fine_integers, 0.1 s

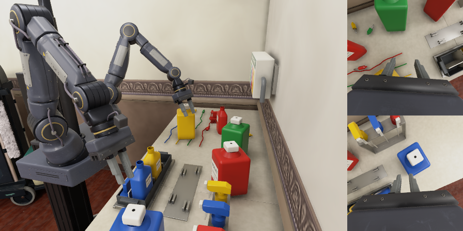R 438 -341 252, 35 -13 -93, -35 -94 0, 20. L 469 303 199, 42 -23 -88, -47 -88 0, 52. Base. Camera 707 -747 593, -28 89 -35, 96 28 -4
43820,-34052,25229,29709,-5349,5773,2048,46851,30263,19933,28445,-7061,7220,5217,0,0,0

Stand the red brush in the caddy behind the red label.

43808,-34034,25239,29716,-5356,5771,2048,48664,35683,19500,29362,-4802,7401,5217,-22,-2,-2
